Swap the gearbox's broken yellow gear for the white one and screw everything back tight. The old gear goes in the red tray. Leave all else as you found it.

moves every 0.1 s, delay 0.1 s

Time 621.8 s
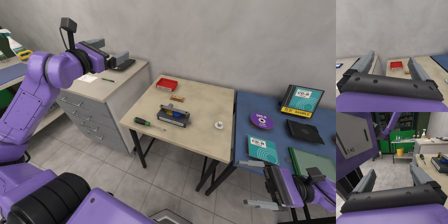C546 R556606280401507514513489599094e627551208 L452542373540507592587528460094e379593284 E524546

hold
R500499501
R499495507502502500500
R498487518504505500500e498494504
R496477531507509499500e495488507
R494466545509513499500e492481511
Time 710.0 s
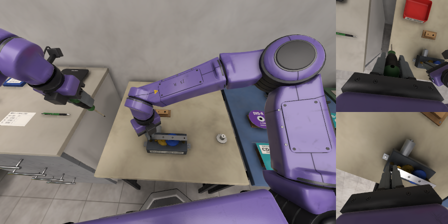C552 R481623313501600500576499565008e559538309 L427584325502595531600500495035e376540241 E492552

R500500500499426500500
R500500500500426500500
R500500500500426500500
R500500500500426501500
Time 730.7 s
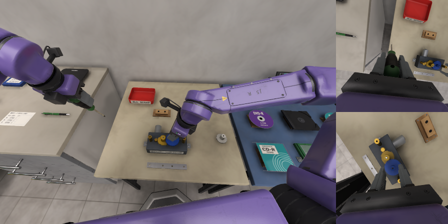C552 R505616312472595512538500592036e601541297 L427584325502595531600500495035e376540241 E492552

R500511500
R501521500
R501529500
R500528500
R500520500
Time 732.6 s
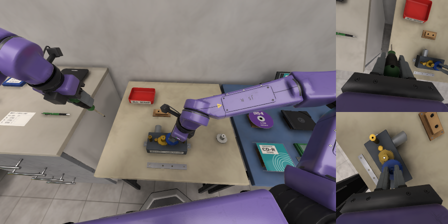C552 R505623312472595512538500592016e599544299 L427584325502595531600500495035e376540241 E492552

R502466513
R503472528
R505486544
R505502553
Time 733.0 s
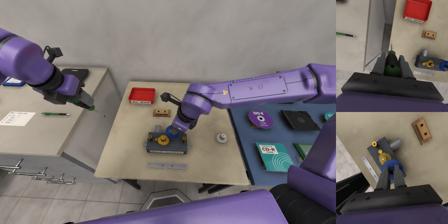C552 R505613317472595512538500592016e601541296 L427584325502595531600500495035e376540241 E492552

R506519556
R506531553
R505541540
R503546526
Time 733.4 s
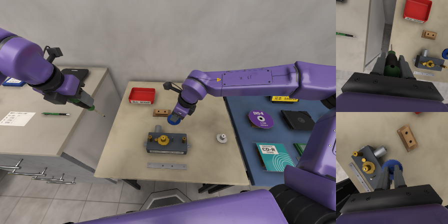C552 R507620336472595511538500592016e598546301 L427584325502595531600500495035e376540241 E492552

R502543513
R501537505
R500531501500500500500
R500526500
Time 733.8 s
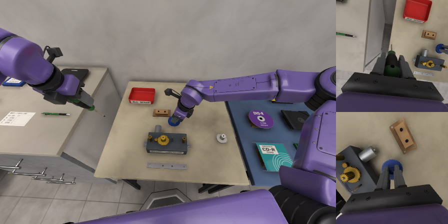C552 R507633339472595512538500592016e596551305 L427584325502595531600500495035e376540241 E492552

R500518500
hold
hold
R500500499
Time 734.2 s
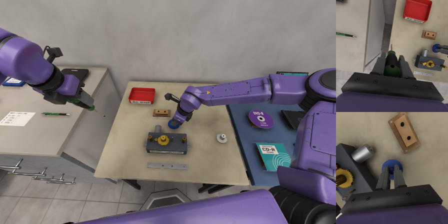C552 R507638339472595512538500592016e595553306 L427584325502595531600500495035e376540241 E492552

hold
hold
R500500500500500500520
hold
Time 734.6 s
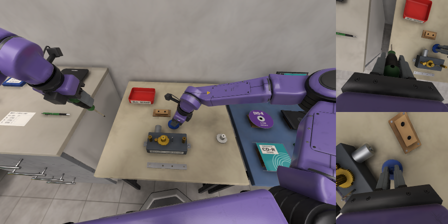C552 R507638339472595512538500592017e595553306 L427584325502595531600500495035e376540241 E492552

hold
hold
R500493500
R500481500
R498469495500503500500
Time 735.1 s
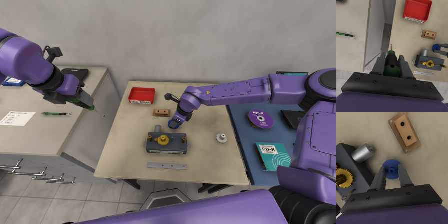C552 R507638339472595511538500592036e595553306 L427584325502595531600500495035e376540241 E492552

R494460487500507500500
R488458475501512501500
R482460464501517501500e494471490
R478467454501521501500
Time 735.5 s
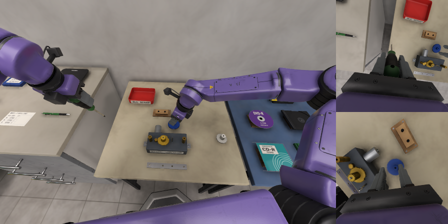C552 R506626336472595514544500590036e596547303 L427584325502595531600500495035e376540241 E492552

R475476449501524502500
R476487449501523502500
R479498456501520502500
R485504469501515502500
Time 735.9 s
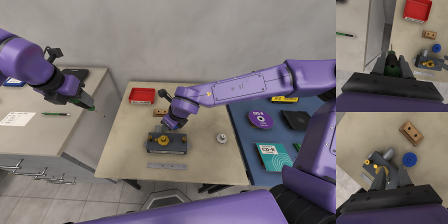C552 R497617319475594523567499575036e589537301 L427584325502595531600500495035e376540241 E492552

R492504482
hold
hold
R500500500
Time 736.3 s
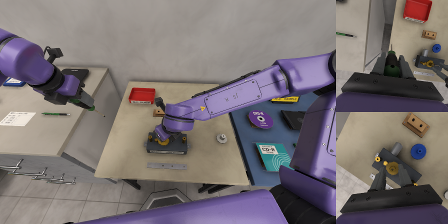C552 R495618313477594526574500567036e585535302 L427584325502595531600500495035e376540241 E492552

hold
hold
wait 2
R500511500
R499521500
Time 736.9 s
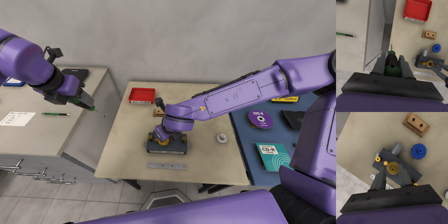C552 R495618313476594526574500567036e585536302 L427584325502595531600500495035e376540241 E492552

R499529500
R500528500
R500520500
hold
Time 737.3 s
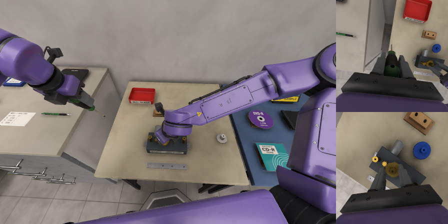C552 R494626313476594526574500567036e583538305 L427584325502595531600500495035e376540241 E492552

hold
hold
hold
R500500500500500500464
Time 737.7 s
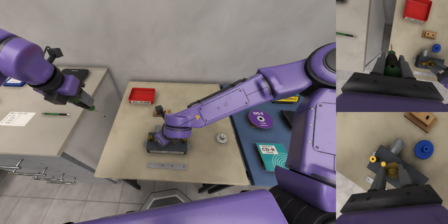C552 R494629313476594526574500567036e582539306 L427584325502595531600500495035e376540241 E492552

hold
hold
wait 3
R500490500
R500481500
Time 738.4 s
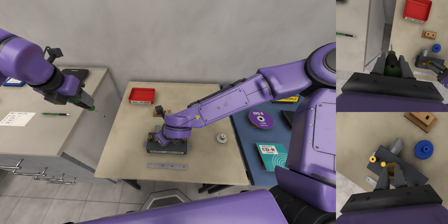C552 R494629313476594526574500567018e582539306 L427584325502595531600500495035e376540241 E492552

R500469500
R500464501
R497462509
R493465520
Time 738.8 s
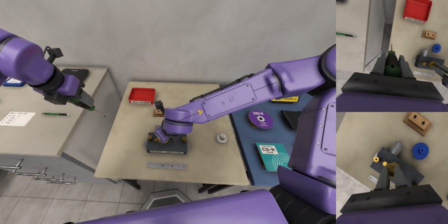C552 R494621313476594526574500567018e584536303 L427584325502595531600500495035e376540241 E492552

R486477537500501500500
R481490552
R478503562500502500500
R477510566500502500500
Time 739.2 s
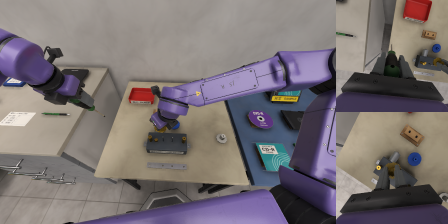C552 R491612323477594526574500567018e583535303 L427584325502595531600500495035e376540241 E492552

R478514566
R478515566501502500500
R477515566501502501500
R477515567501502501500
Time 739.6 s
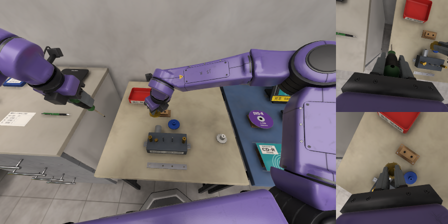C552 R483615344478594525576500565018e574541309 L427584325502595531600500495035e376540241 E492552

R477515567501502501500
R477515566501502500500
R477515566501502500500
R477515564502502500500
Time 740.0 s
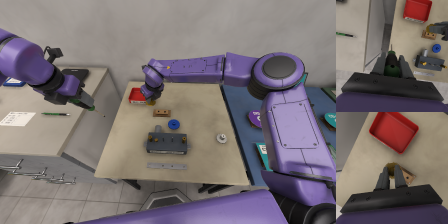C552 R476620365478594526577501564018e561549314 L427584325502595531600500495035e376540241 E492552

R481518555
R485520543
R491516526501501500500
hold
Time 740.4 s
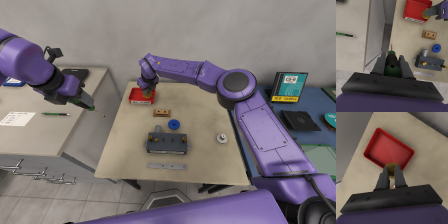C552 R469626384478594526578500562018e544561315 L427584325502595531600500495035e376540241 E492552

R499504504
hold
hold
hold
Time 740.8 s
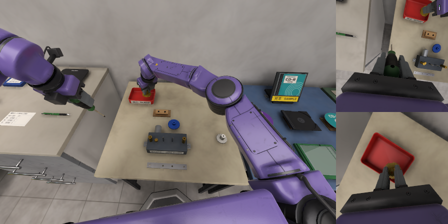C552 R468628387479594527579500562018e540565315 L427584325502595531600500495035e376540241 E492552

hold
hold
R499510502
R498522504
R498530504
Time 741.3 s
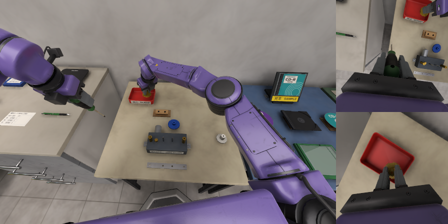C552 R468631388479594527579500562018e539567315 L427584325502595531600500495035e376540241 E492552

R499529503
R500520501
hold
hold
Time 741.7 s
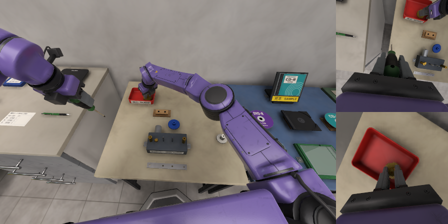C552 R468638388479594527579500562018e537571314 L427584325502595531600500495035e376540241 E492552

hold
R500500500
hold
R500500500500500501518
hold
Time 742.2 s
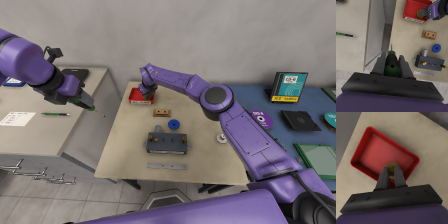C552 R468639388479594527579500562020e537572315 L427584325502595531600500495035e376540241 E492552

hold
hold
R502494498
R504482495
